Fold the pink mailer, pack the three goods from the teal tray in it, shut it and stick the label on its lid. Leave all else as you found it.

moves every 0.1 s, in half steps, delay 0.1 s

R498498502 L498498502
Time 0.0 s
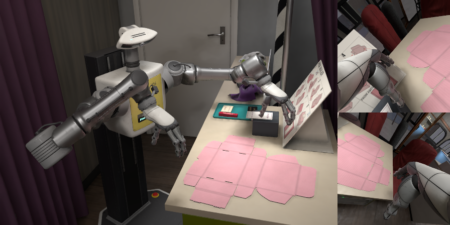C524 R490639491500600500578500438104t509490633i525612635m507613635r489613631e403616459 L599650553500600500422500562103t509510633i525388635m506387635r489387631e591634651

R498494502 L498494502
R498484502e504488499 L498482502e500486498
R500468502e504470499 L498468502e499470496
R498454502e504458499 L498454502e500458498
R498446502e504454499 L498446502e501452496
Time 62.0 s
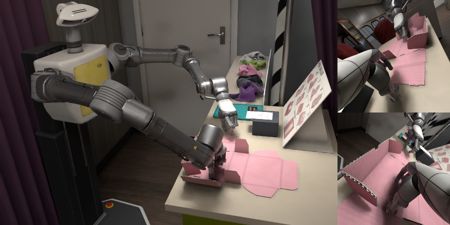C524 R530679507500600500534499594030t514519622i516583623m507547580r489543571e453586466 L554674574506597475479526594030t514481622i516417623m507453580r489457571e509613687

hold
hold
L500514498
L499526496
L499524494
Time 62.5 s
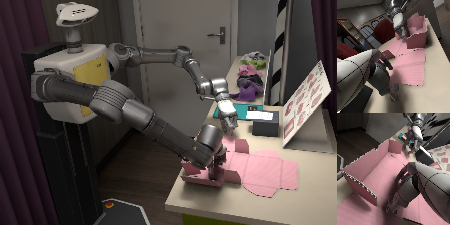C524 R530679507501600501534499594030t514519622i516583623m507547580r489543571e453586466 L554676573505597475479526594030t514481622i516417623m507453580r489457571e509614686

L499512492
Rt499496503i499505502 L497506490
L496506486t500500501
L494506485
L494504485
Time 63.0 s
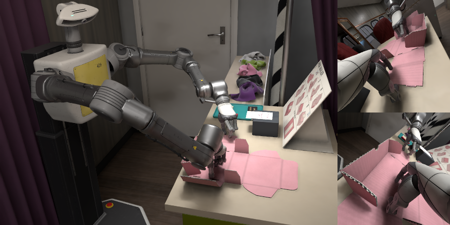C524 R530679507501600501534499594030t514519622i516583623m507547580r489543571e453586466 L553678571506597475479525594030t514482621i516417623m507453580r489457571e510617685

L494504489
Ri499505502
L497504494t500497501
L497500494
L497498494498500500500t501496501
L497496494
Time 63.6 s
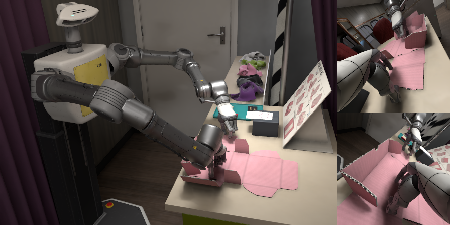C524 R531679507500600501535499594030t514518622i516583623m507547580r489543571e453586466 L553677570506597476479525595032t514484622i516417623m507453580r489457571e510617684

L497490494t501495500
L497484492t501494500
Rt499497503 L495478491t501493500
L494476489t501492499
L494474487
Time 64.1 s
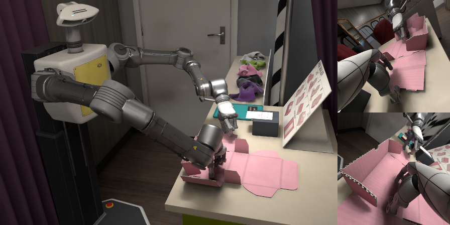C524 R531679507500600501535499594030t514518622i516582623m507547580r489543571e453586466 L553675570506597475479526594033t514485624i516417623m507453580r489457571e510616684

L493474483t502491498
L491474479t502490498
L490476475498502500500
L485474470490510499500
L481472466480518499500t502490499
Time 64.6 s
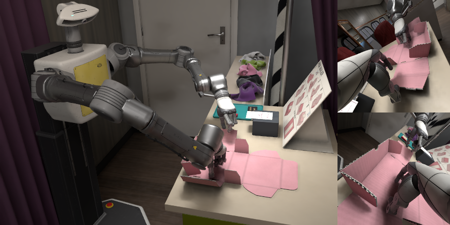C524 R531679507500600501534499594030t514518622i516583623m507547580r489543571e453586466 L552668567506597475480526595031t514483622i516417623m507453580r489457571e511614683

Rt499498503 L480468462475520498500
L480466462473516498500
L482464462469516498500
L481466464470516500500t500499500
L480466462470516500500t500501500
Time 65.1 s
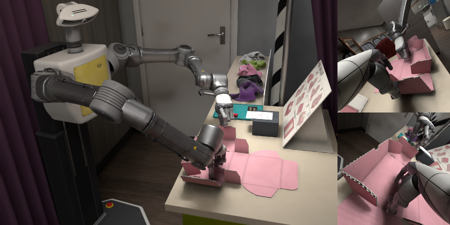C524 R530679507500600501534499594030t515519622i516583623m507547580r489543571e453586466 L547659558502589455495545589023t516475621i516417623m507453580r489457571e512612682

L480468460472516500500t500502500
Rt499497503 L479474457472514502500t500502500
L479478455474510502500t500502501
L481484450478508503500t500502501e496554462
Ri499504502 L483490456484506502500t500502501
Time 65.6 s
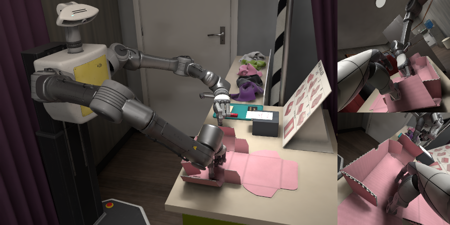C524 R530679507500600501534499594030t514519622i516583623m507547580r489543571e453586466 L542650547495575434505566575027t515479622i516417623m507453580r489457571e511627677

L497498492496504501500
L513506534508500499500t500502500
L523512557514498500500
L525518561516496500500
L523522557516496500500e495472533
